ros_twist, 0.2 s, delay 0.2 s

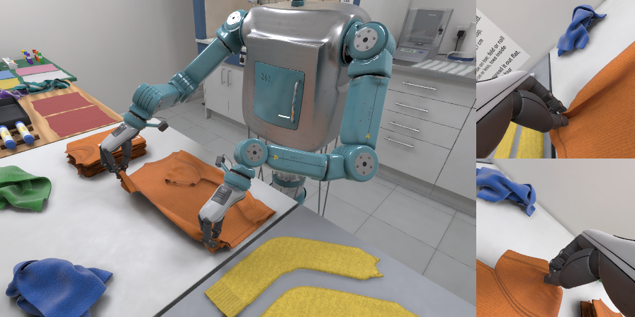R 627 -154 914, 13 -1 -99, 99 -8 13, 0, tips 14 39 126, 21 52 126, 3 51 125. L 564 182 857, 16 3 -99, -97 -20 -17, 0, tips 15 -36 126, 23 -51 126, 5 -51 126. Base. Camera 822 543 1364, -58 -61 -54, -72 69 0

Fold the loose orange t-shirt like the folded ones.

right_twist: {linear: {x: -0.098, y: -0.002, z: 0.042}, angular: {x: -0.01, y: -0.13, z: 0.10}}
right_gripper: {position: 0.000}
right_thumb: {thumb_x: 0.000, thumb_y: 0.000, thumb_z: 0.000}
right_index: {index_x: 0.000, index_y: 0.000, index_z: 0.000}
right_middle: {middle_x: 0.000, middle_y: 0.000, middle_z: 0.000}
left_twist: {linear: {x: -0.024, y: 0.003, z: 0.014}, angular: {x: 0.02, y: -0.16, z: -0.14}}
left_gripper: {position: 0.000}
left_thumb: {thumb_x: 0.000, thumb_y: 0.000, thumb_z: 0.000}
left_index: {index_x: 0.000, index_y: 0.000, index_z: 0.000}
left_middle: {middle_x: 0.000, middle_y: 0.000, middle_z: 0.000}
cmd_vel: {linear: {x: 0.000, y: 0.000}, angular: {z: 0.00}}
